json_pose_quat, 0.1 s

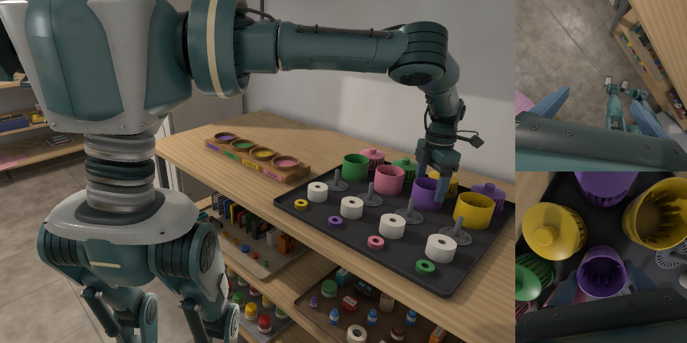R 261 -682 50, -1 0 -100, -96 -29 1, 80. L 302 284 257, 0 0 -100, 0 -100 0, 110. Base. Camera -576 -379 502, 88 16 -45, 16 -99 -2
{"right": {"position": [0.261, -0.682, 0.050], "rotation": [0.002, 0.803, -0.596, -0.002], "gripper": 0.080}, "left": {"position": [0.302, 0.284, 0.257], "rotation": [0.000, 1.000, 0.000, 0.000], "gripper": 0.110}, "base": [0.000, 0.000, 0.000]}

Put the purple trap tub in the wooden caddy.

{"right": {"gripper": 0.071}}
